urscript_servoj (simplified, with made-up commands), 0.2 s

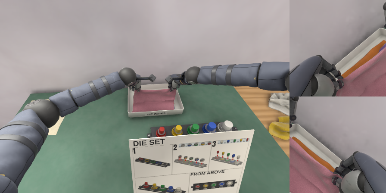R joints 95 33 -122 84 60 -31 64, 660 -155 130, 3 7 -100, 98 21 4, 0, tips 18 46 122, 21 57 126, 4 51 124, -13 49 122, -28 51 109. L joints 65 20 -75 82 34 -67 61, 652 37 136, 4 -6 -100, -100 6 -4, 0, tips 17 -45 122, 21 -56 126, 2 -48 125, -13 -47 122, -28 -49 109. Torso joints 802. Base. Head 0 48. Camera 129 0 662, 67 0 -74, 0 -100 0
right: servoj([1.6572, 0.5807, -2.1379, 1.4578, 1.0541, -0.5421, 1.1102])
right: rq_move(255)
right: set_thumb([0.018, 0.046, 0.122])
right: set_index([0.021, 0.057, 0.126])
right: set_middle([0.004, 0.051, 0.124])
right: set_ring([-0.013, 0.049, 0.122])
right: set_little([-0.028, 0.051, 0.109])
left: servoj([1.1298, 0.3575, -1.3034, 1.4235, 0.5921, -1.1751, 1.0696])
left: rq_move(255)
left: set_thumb([0.017, -0.045, 0.122])
left: set_index([0.021, -0.056, 0.126])
left: set_middle([0.002, -0.048, 0.125])
left: set_ring([-0.013, -0.047, 0.122])
left: set_little([-0.028, -0.049, 0.109])
set_torso([0.802])
set_base([0.000, 0.000, 0.0000])
set_head([-0.0003, 0.8392])

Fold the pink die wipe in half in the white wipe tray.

right: servoj([1.7060, 0.5836, -2.1544, 1.4798, 1.1009, -0.5527, 1.0917])
right: set_thumb([0.020, 0.075, 0.104])
right: set_index([0.019, 0.033, 0.115])
right: set_middle([0.005, 0.045, 0.120])
right: set_ring([-0.013, 0.048, 0.122])
right: set_little([-0.028, 0.052, 0.109])
left: servoj([1.1535, 0.3641, -1.2874, 1.4521, 0.6149, -1.2141, 1.0626])
left: set_thumb([0.020, -0.077, 0.104])
left: set_index([0.019, -0.034, 0.115])
left: set_middle([0.005, -0.038, 0.119])
set_base([0.000, 0.000, -0.0003])
